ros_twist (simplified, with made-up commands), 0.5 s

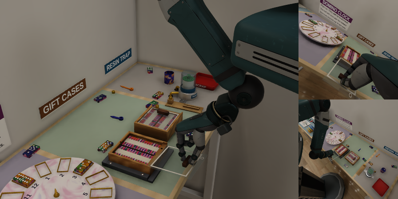R 256 161 63, -8 14 -99, 93 37 -2, 2, tips 17 33 125, 16 56 127, 7 45 64. Base. Camera -210 597 599, 72 -49 -50, -57 -82 0

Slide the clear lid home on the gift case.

twist: {linear: {x: 0.020, y: 0.005, z: -0.022}, angular: {x: 0.00, y: -0.02, z: 0.00}}
gripper: {position: 0.000}
thumb: {thumb_x: -0.002, thumb_y: 0.000, thumb_z: 0.000}
index: {index_x: 0.000, index_y: 0.000, index_z: 0.000}
middle: {middle_x: 0.000, middle_y: 0.000, middle_z: 0.000}
cmd_vel: {linear: {x: 0.000, y: 0.000}, angular: {z: 0.000}}
